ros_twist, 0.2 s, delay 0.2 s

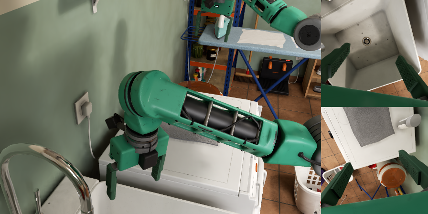R 343 -378 337, 8 8 -99, 100 -3 8, 104. L 387 331 225, 14 -4 -99, -62 -78 -5, 104. Camera 191 810 747, 24 -81 -53, -96 -29 2

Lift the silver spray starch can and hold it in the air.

right_twist: {linear: {x: 0.052, y: 0.003, z: -0.100}, angular: {x: 0.43, y: -0.17, z: -0.23}}
right_gripper: {position: 0.104}
left_twist: {linear: {x: 0.041, y: -0.236, z: 0.015}, angular: {x: -0.13, y: -0.22, z: 0.08}}
left_gripper: {position: 0.104}
